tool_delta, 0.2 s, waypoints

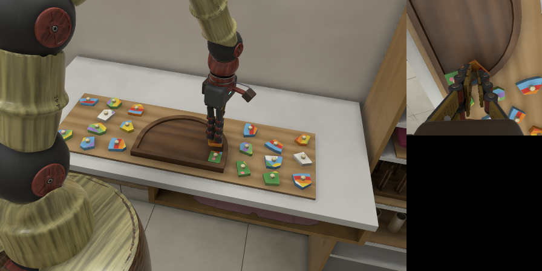R 76 713 810, 0 100 0, 47 0 88, 9. Base. Camera 792, 4 67 75, 100 -5 0

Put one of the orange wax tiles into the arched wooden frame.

R500501504500500502491 B500500500
